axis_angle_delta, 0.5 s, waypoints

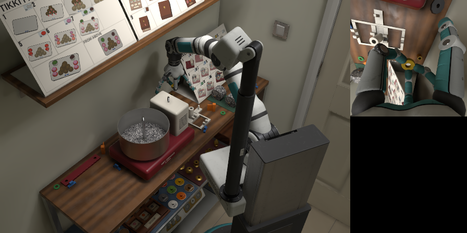R 688 120 1005, 1 0 -100, 97 -23 1, 23, tips 0 -20 132, 92 -30 144, 12 15 132, -11 15 132, -94 -31 143. Base. Camera -821 722 2286, 68 -28 -68, -37 -93 0

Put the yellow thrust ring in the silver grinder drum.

position: -7.3 5.4 7.9; rotation: -0.35 0.77 -0.54 0.9; gripper: 0.8; thumb: 0.0 0.8 -0.6; index: -0.2 0.1 0.1; middle: -0.5 -0.7 -0.5; ring: 0.6 -0.7 -0.6; little: 0.0 0.0 0.0
base: 0.0 0.0 0.0
